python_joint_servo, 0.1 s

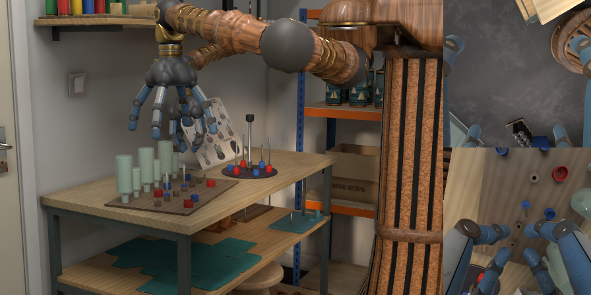R joints 30 100 -101 105 99 -79 107, 633 -61 985, -5 -2 -100, 82 -58 -3, 37, tips 0 -28 179, 28 0 179, 0 28 179, -28 0 179. L joints 84 96 -75 123 103 -99 131, 503 447 1135, 0 0 -100, 0 -100 0, 195, tips 0 110 179, 110 0 179, 0 -110 179, -110 0 179. Torso joints 313. Base. Camera -25 1847 1357, 27 -95 -18, -96 -27 0
right.servo_j([0.528, 1.747, -1.769, 1.826, 1.736, -1.373, 1.872])
right.gripper.move(0.037)
right.move_thumb(0.000, -0.028, 0.179)
right.move_index(0.028, 0.000, 0.179)
right.move_middle(0.000, 0.028, 0.179)
right.move_ring(-0.028, 0.000, 0.179)
left.servo_j([1.473, 1.673, -1.313, 2.151, 1.798, -1.728, 2.280])
left.gripper.move(0.195)
left.move_thumb(0.000, 0.110, 0.179)
left.move_index(0.110, 0.000, 0.179)
left.move_middle(0.000, -0.110, 0.179)
left.move_ring(-0.110, 0.000, 0.179)
torso.move(0.313)
base.move(0.000, 0.000, 0.000)

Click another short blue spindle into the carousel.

right.servo_j([0.480, 1.722, -1.775, 1.782, 1.719, -1.364, 1.923])
right.move_middle(0.000, 0.029, 0.178)
left.servo_j([1.474, 1.674, -1.311, 2.152, 1.800, -1.728, 2.281])
